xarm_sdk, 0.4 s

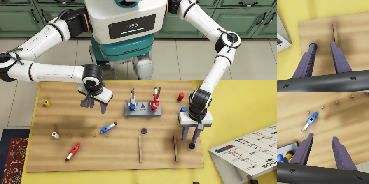R 379 -232 170, 6 -6 -100, -70 -71 0, 48. L 626 116 108, 35 -11 -93, -28 -96 0, 38. Base. Camera 766 -221 1103, -39 18 -90, 32 95 5
right.set_servo_cartesian([379.3, -232.3, 169.7, -180.0, -5.1, -44.7])
right.set_gripper_position(319)
left.set_servo_cartesian([626.1, 115.8, 108.5, 179.9, -21.6, -16.5])
left.set_gripper_position(254)
base.move(0.0, 0.0, 0.0)

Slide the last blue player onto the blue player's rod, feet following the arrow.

right.set_servo_cartesian([425.7, -219.1, 111.8, -179.8, -0.8, -70.5])
left.set_servo_cartesian([626.0, 115.8, 108.4, 179.9, -21.6, -16.5])
